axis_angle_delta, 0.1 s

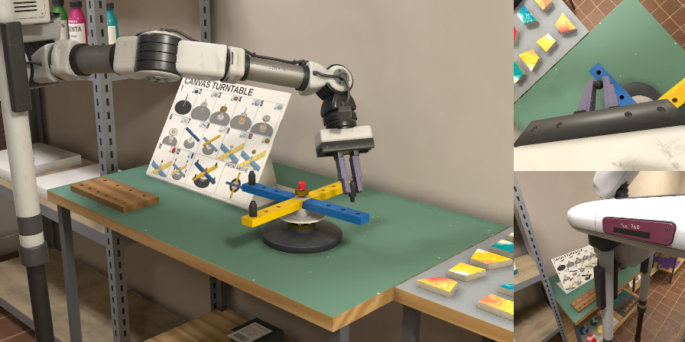R 591 -622 139, -23 -44 -87, -88 47 -1, 15. Base. Camera -508 -1526 603, 65 70 -29, 73 -68 -2

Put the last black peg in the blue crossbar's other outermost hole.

position: -0.6 -1.4 -0.4; rotation: 0.02 0.71 -0.71 0.7; gripper: 0.7
base: 0.0 0.0 0.0
